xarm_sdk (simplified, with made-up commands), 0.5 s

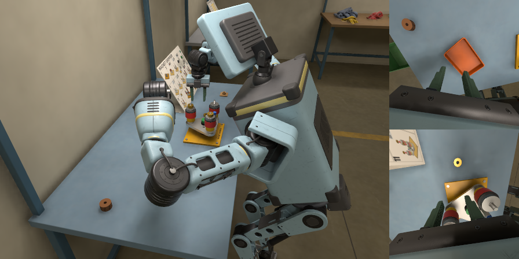R 457 -173 157, 0 0 -100, -96 -29 0, 50. L 401 299 205, 1 0 -100, -33 -94 -1, 40. Base. Camera -20 932 774, 34 -76 -56, -91 -41 -1
right.set_servo_cartesian([457.5, -172.8, 157.3, 179.8, 0.1, -73.2])
right.set_gripper_position(385)
left.set_servo_cartesian([401.4, 299.2, 204.9, -179.7, -0.4, -19.2])
left.set_gripper_position(311)
base.move(0.0, 0.0, 0.0)

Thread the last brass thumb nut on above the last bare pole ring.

right.set_servo_cartesian([450.0, -250.0, 77.4, 179.5, -0.1, -73.7])
left.set_servo_cartesian([401.0, 299.7, 204.6, -179.7, -0.4, -19.2])
base.move(0.0, -0.1, 0.0)
